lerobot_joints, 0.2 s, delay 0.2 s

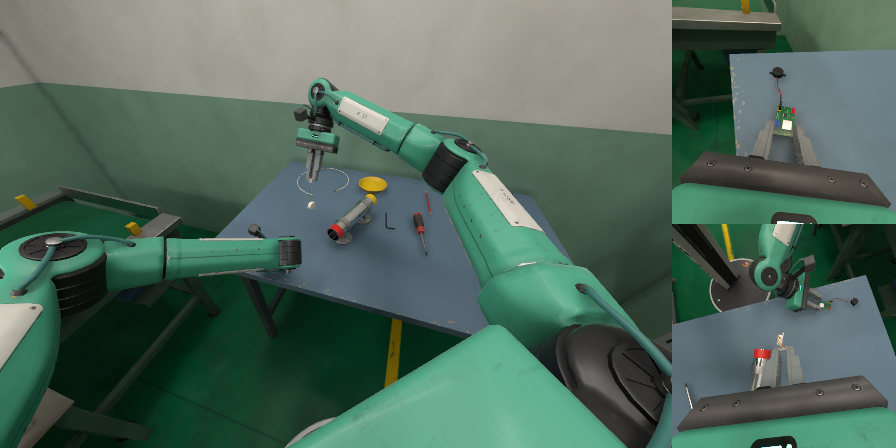R joints 92 32 -76 61 -68 107 82, 688 -217 252, -30 35 -89, 72 69 3, 9. L joints 88 2 -117 85 -138 88 123, 678 -11 17, 71 35 -61, 44 -90 0, 29. Torso joints 580. Camera 134 -37 578, 68 -32 -66, -42 -91 0
{"right_j1.pos": 91.6, "right_j2.pos": 31.9, "right_j3.pos": -75.7, "right_j4.pos": 61.3, "right_j5.pos": -68.0, "right_j6.pos": 107.5, "right_j7.pos": 82.3, "right_grip.pos": 8, "left_j1.pos": 87.6, "left_j2.pos": 1.5, "left_j3.pos": -116.7, "left_j4.pos": 84.7, "left_j5.pos": -138.3, "left_j6.pos": 88.2, "left_j7.pos": 123.2, "left_grip.pos": 26, "t1.pos": 579.7}

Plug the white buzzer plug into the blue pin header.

{"right_j1.pos": 92.7, "right_j2.pos": 31.1, "right_j3.pos": -77.9, "right_j4.pos": 59.8, "right_j5.pos": -66.7, "right_j6.pos": 107.0, "right_j7.pos": 83.2, "right_grip.pos": 6, "left_j1.pos": 87.6, "left_j2.pos": 1.5, "left_j3.pos": -116.7, "left_j4.pos": 84.7, "left_j5.pos": -138.3, "left_j6.pos": 88.2, "left_j7.pos": 123.2, "left_grip.pos": 20, "t1.pos": 579.9}
